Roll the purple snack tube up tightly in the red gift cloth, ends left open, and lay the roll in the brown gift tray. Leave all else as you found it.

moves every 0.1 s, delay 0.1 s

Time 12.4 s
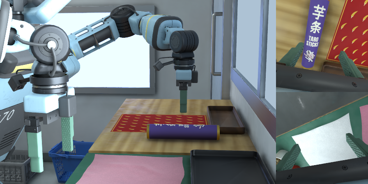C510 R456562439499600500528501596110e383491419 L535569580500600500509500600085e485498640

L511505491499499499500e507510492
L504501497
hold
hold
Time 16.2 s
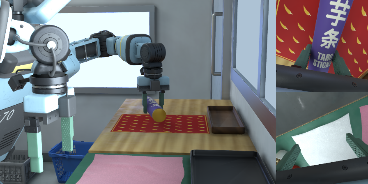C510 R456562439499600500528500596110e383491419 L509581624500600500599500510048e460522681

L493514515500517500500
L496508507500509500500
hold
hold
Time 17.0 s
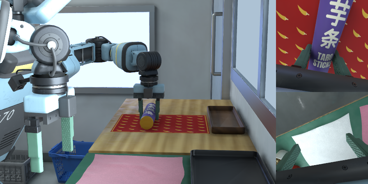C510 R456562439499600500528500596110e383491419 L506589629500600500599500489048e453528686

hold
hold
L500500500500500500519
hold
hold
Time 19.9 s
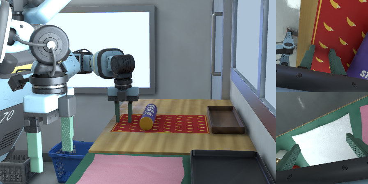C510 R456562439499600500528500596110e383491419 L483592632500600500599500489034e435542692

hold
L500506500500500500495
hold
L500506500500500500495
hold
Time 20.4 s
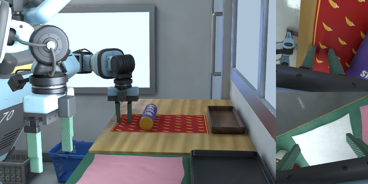C510 R456562439499600500528500596110e383491419 L483592631500600500599500489029e435542692

L500506501500500500495
hold
L500506501500500500495
hold
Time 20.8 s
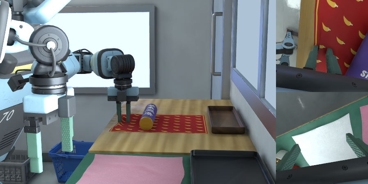C510 R456562439499600500528500596110e383491419 L483592631500600500599500489020e435542692

L500506500500500500495
hold
L500506501500500500497
hold
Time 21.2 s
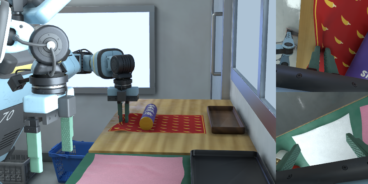C510 R456562439499600500528500596110e383491419 L482592631501600500599499489011e435542692

L501506501500500501497
hold
hold
hold
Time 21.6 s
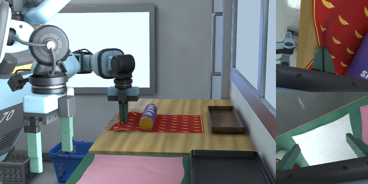C510 R456562439499600500528500596110e383491419 L482592631500600500599500489002e435542692

L501499500500500500497
L503488500501500501500
L506476500501500502500
L509470499500500503505
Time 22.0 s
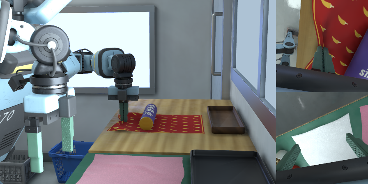C510 R456562439499600500528500596110e383491419 L483591631500600500599500489002e436541692

L513471498500500504500
L518474498501500504500
L523478498501500504500
L526483497501500504500
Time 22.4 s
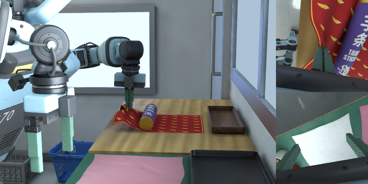C510 R456562439499600500528500596110e383491419 L489577631494600501599506489002e444534690

L527489497501500505500
L527495497501500508500
L526501498501500511500
L524505498502500514500
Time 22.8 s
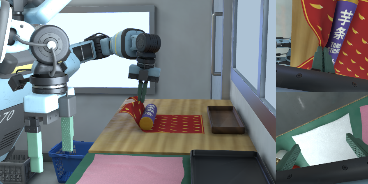C510 R456562439499600500528501596110e383491419 L500572630485599502598515489002e455524684

L522508498502500515500
L519511498502500515500
L516512498502500513500e527497475
L514512498501500511500e523502478
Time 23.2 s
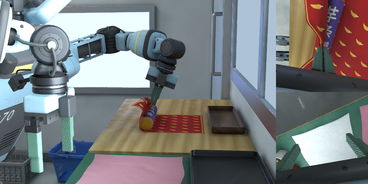C510 R456562439499600500528501596110e383491419 L510575629463593504592537490002e469517673

L510509499501500508500
L505504500
L501501500
hold
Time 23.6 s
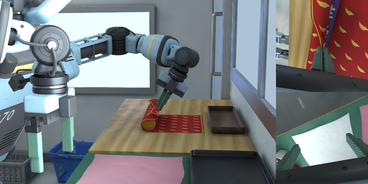C510 R456562439499600500528501596110e383491419 L515579628452588505587548490002e476518666

hold
hold
hold
hold
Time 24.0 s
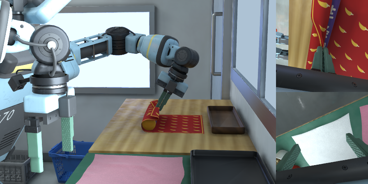C510 R456562439499600500528500596110e383491419 L514579628453588505587548490002e476518666

L500500500500500500522
hold
hold
hold
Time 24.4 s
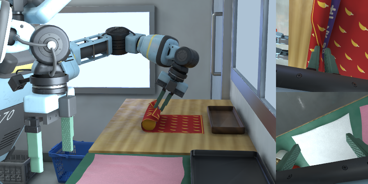C510 R456562439499600500528500596110e383491419 L514579628453588505587548490020e476518666

hold
L501495500499500497500
L503487500499500492500
L501484500499500487500
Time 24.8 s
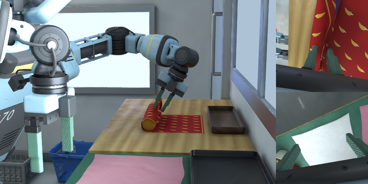C510 R456562439499600500528500596110e383491419 L515578628454589505588546490024e475517667

L496485500498500485500
L489490501498500485500
L482495502498500485500
L478502502498500485500
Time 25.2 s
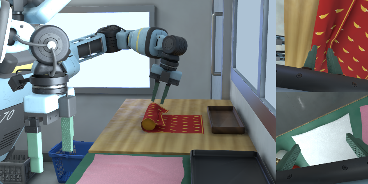C510 R456562439499600500528500596110e383491419 L513572628474597503596526489024e467517675

L477507502498500485500
L481512502498500488500
L486515501498500491500
L492513500499500495500
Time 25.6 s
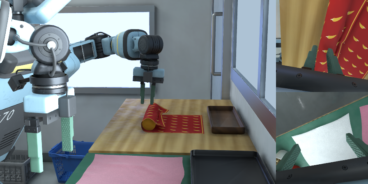C510 R456562439499600500528500596110e383491419 L504575629495600501599505489024e453526685

hold
hold
hold
L510501500500500500540
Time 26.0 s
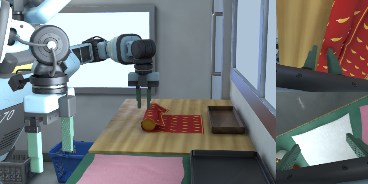C510 R456562439499600500528500596110e383491419 L502578629500600500599500489024e450529687

L519502499500500500540
L518508498500500500540
L511515498500500500528
L504519500
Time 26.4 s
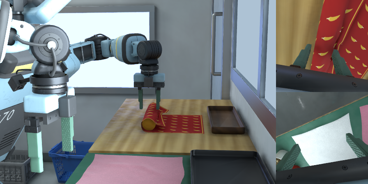C510 R456562439499600500528500596110e383491419 L507579629500600500599500489058e454526685

L500519500
L499512500
hold
hold
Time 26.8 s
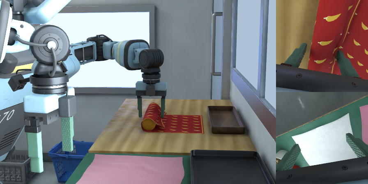C510 R456562439499600500528500596110e383491419 L508587629500600500599500489071e455527685

hold
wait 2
L500500500500500500474
hold
hold
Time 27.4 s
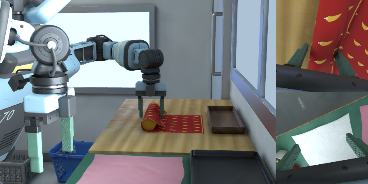C510 R456562439499600500528500596110e383491419 L508587629500600500599500489057e455527685

hold
hold
L500497500501500505500
L499494501502500512500
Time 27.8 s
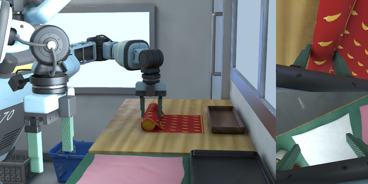C510 R456562439499600500528500596110e383491419 L508587629499600500599501489050e455527685

L498493500502500517500e520489486
L498494500502500518500
L498496500503500518500
L498498501503500518500
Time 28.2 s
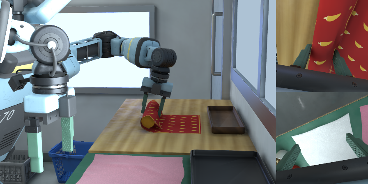C510 R456562439499600500528500596110e383491419 L508584629474597503596526489050e463522679

L498499501502500518500
L498501500502500518500
L497504500503500518500
L497507500503500517500
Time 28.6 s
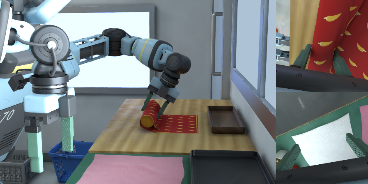C510 R456562439499600500528501596110e383491419 L507584629449586506585552490050e472519671

L498506500501500511500
hold
hold
hold
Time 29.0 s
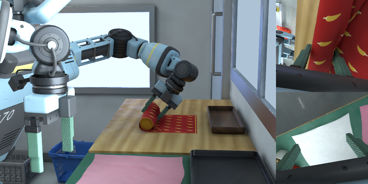C510 R456562439499600500528500596110e383491419 L506586629438578507578562491050e478520665

hold
L507498500500500495510
L513496499499500490504
L515495499498500486500
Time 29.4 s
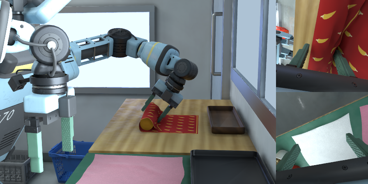C510 R456562439499600500528500596110e383491419 L508585629442581507581558491060e477520665

L514494498498500483500
L512494498498500481500
L511494498497500481500
L512495499497500481500e483504517
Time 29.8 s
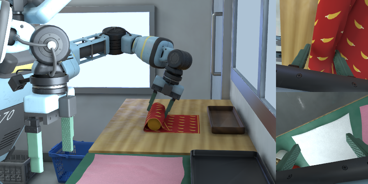C510 R456562439499600500528500596110e383491419 L514583628465594504593535490054e472518670

L512495499498500482500e484507516
L511495498498500482500
L513497498498500483500
L519499498498500488500
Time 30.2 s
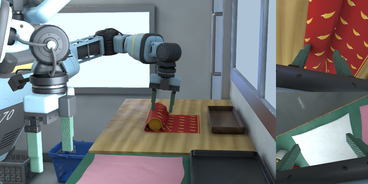C510 R456562439499600500528500596110e383491419 L519580627492600501599508489055e465520677

L526501497499500494500
L530505496
L529506497
L521498498
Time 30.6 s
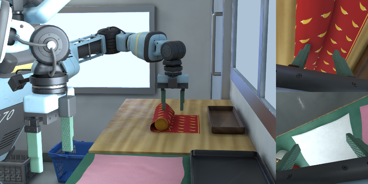C510 R456562439499600500528500596110e383491419 L530579626500600500599500489054e468518674

L512490499
L505489499
L501495500
hold
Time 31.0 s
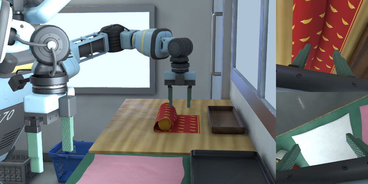C510 R456562439499600500528500596110e383491419 L534576626500600500599500489054e471516670

hold
hold
hold
L503510499
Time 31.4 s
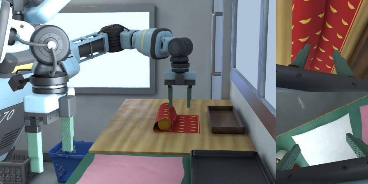C510 R456562439499600500528500596110e383491419 L534576626500600500599500489054e471516670

L504517499
L495512501
L484501502
L478497503
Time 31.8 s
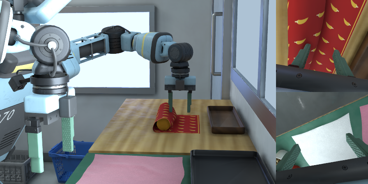C510 R456562439499600500528500596110e383491419 L534581626500600500599500489054e472517670

L478497502
L479499502
L478500503
L478501503500500500500
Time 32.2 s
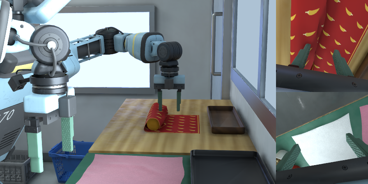C510 R456562439499600500528500596110e383491419 L524580627500600500599500489054e466518676

L478503502
L479507502
L482508502
L487502502
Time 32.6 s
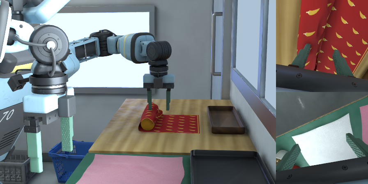C510 R456562439500600500528500596110e383491419 L514579628500600500599500489054e460521681

L492495502
L497494501
hold
hold
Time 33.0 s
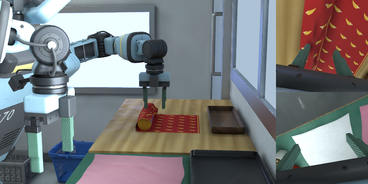C510 R456562439499600500528500596110e383491419 L511578628500600500599500489054e457523683

hold
hold
hold
hold
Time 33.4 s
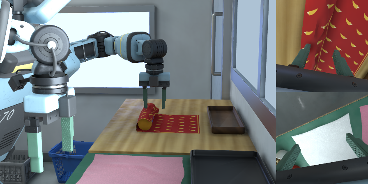C510 R456562439499600500528500596110e383491419 L511578628500600500599500489054e457523683

hold
hold
hold
hold
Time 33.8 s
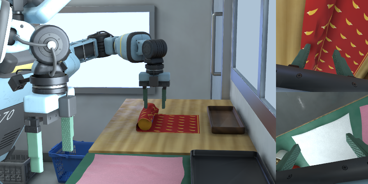C510 R456562439499600500528500596110e383491419 L511578628500600500599500489054e457523683

hold
L499500500500500499514
L494500500499500493500
L489500501498500487500
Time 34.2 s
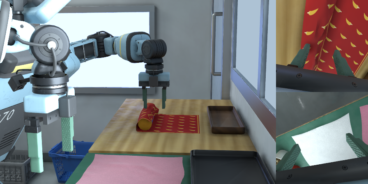C510 R456562439499600500528500596110e383491419 L511578628502600500599498489064e456523683

L486500502498500484500
L485500502498500483500
L485501501498500482500
L486502501498500483500
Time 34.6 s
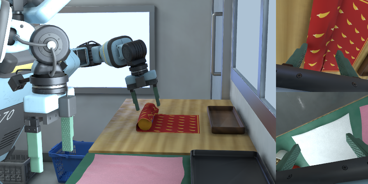C510 R456562439499600500528500596110e383491419 L505578629526596497596474489068e444534690

L493508500498500488500e475520506
L502516499499500494500
L507520499
L508518499
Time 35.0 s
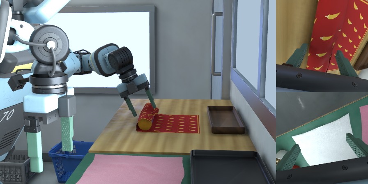C510 R456562439499600500528500596110e383491419 L503583629541591496591459490068e434543692

L505511500
hold
hold
hold
L500500500500500500479
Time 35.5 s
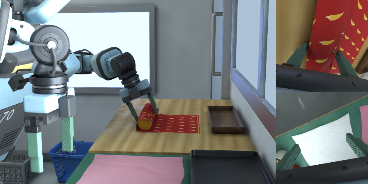C510 R456562439499600500528500596110e383491419 L505587629541591496591459490068e435542692

hold
hold
hold
L500499500500500504500
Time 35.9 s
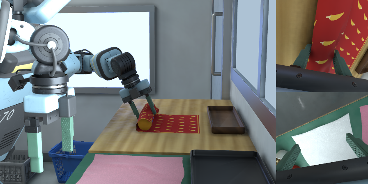C510 R456562439499600500528500596110e383491419 L505586629541591496591459490051e435542692

L500497500501500510500
L501495500502500515500
L500495500502500517500
L499495500502500517500
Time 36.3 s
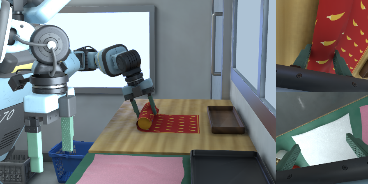C510 R456562439499600500528500596110e383491419 L505586629528596497595472490051e441538691

L498496501503500517500
L499497501503500517500
L499499500502500517500
L499499500502500517500
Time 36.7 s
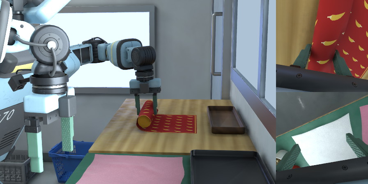C510 R456562439499600500528501596110e383491419 L504584629502600500599498489050e451528687

L498498501502500517500
L498499501502500517500e522490484
L499500500503500518500
L499501500502500517500
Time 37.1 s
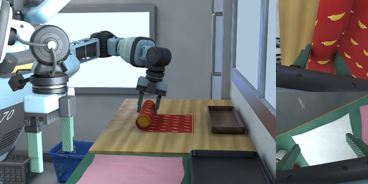C510 R456562439499600500528501596110e383491419 L504584629476597503596524489050e461522680

L499501500502500517500
L498504501502500517500
L497506501502500516500
L498506500502500511500
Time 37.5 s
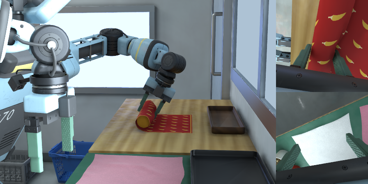C510 R456562439499600500528501596110e383491419 L503585629451587505587549490050e470519672

L499503500501500505500
hold
hold
hold
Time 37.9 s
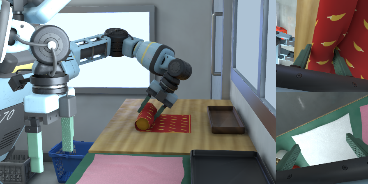C510 R456562439499600500528500596110e383491419 L503586629442581506581558491050e474519669

L500500500500500500510
L500500500500500500504
hold
L505500500500500497500
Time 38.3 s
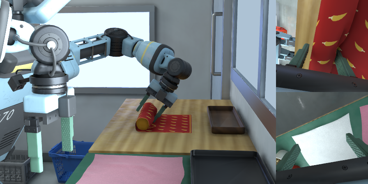C510 R456562439499600500528500596110e383491419 L502586629443582506581558491059e474519669

L512496499499500492500
L514494498498500487500
L513494498498500484500
L513494498498500483500
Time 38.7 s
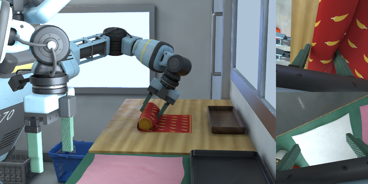C510 R456562439499600500528500596110e383491419 L506585629452587505587549490054e472518670

L513494498498500482500
L513494498498500482500
L513495498498500482500
L513496498498500483500
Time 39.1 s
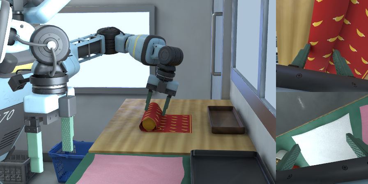C510 R456562439499600500528500596110e383491419 L512582628477597503597524489055e466518676

L513496499498500483500
L517499498498500488500
L525502497e509499493
L530505497
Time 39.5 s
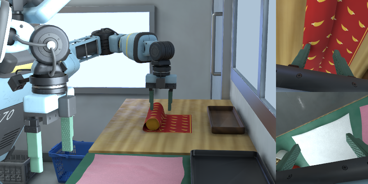C510 R456562439499600500528500596110e383491419 L518579627500600500599501489055e462520679

L530508497
L523502498
L512491499
L506488499
